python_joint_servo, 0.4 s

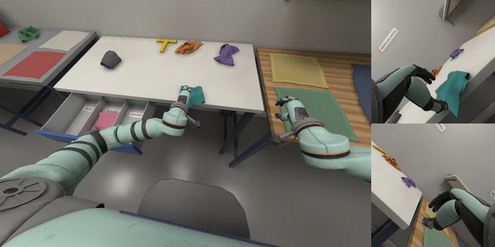R joints 39 85 -52 142 15 -78 118, 480 -265 928, 58 0 -82, 82 1 58, 25, tips 12 21 104, 18 58 105, 3 58 105. L joints 43 34 -53 122 10 -100 101, 524 81 876, 58 0 -82, -82 0 -58, 55, tips 12 -5 104, 18 -73 105, 3 -73 105. Torso joints 202. Base. Head 10 50. Camera 157 12 1306, 49 11 -87, 17 -98 -3
right.servo_j([0.682, 1.491, -0.899, 2.484, 0.258, -1.354, 2.058])
right.gripper.move(0.025)
right.move_thumb(0.012, 0.021, 0.104)
right.move_index(0.018, 0.058, 0.105)
right.move_middle(0.003, 0.058, 0.105)
left.servo_j([0.749, 0.598, -0.924, 2.126, 0.172, -1.737, 1.767])
left.gripper.move(0.055)
left.move_thumb(0.012, -0.005, 0.104)
left.move_index(0.018, -0.073, 0.105)
left.move_middle(0.003, -0.073, 0.105)
torso.move(0.202)
base.move(0.000, 0.000, 0.000)
head.move(0.174, 0.872)

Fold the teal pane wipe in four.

right.servo_j([0.683, 1.491, -0.899, 2.484, 0.259, -1.355, 2.058])
right.move_thumb(0.012, 0.021, 0.105)
left.servo_j([0.667, 0.631, -1.107, 2.123, -0.283, -1.697, 1.953])
left.gripper.move(0.056)
left.move_index(0.018, -0.074, 0.105)
